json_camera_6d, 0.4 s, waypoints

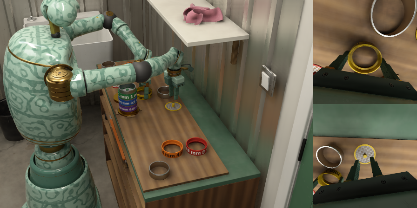R 85 -42 1895, 1 84 53, 53 45 -72, 31. L -66 -63 2007, 0 84 55, 29 52 -80, 88. Base. Camera 1076, 0 -84 -55
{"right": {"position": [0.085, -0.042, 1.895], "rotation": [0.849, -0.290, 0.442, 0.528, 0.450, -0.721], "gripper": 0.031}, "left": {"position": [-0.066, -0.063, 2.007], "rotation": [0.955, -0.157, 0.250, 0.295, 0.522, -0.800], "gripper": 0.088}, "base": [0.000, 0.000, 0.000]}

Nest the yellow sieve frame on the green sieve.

{"right": {"position": [0.086, -0.042, 1.895], "rotation": [0.849, -0.289, 0.442, 0.528, 0.450, -0.720], "gripper": 0.031}, "left": {"position": [-0.066, -0.072, 2.001], "rotation": [0.956, -0.157, 0.250, 0.295, 0.522, -0.800], "gripper": 0.078}, "base": [0.000, 0.000, 0.000]}
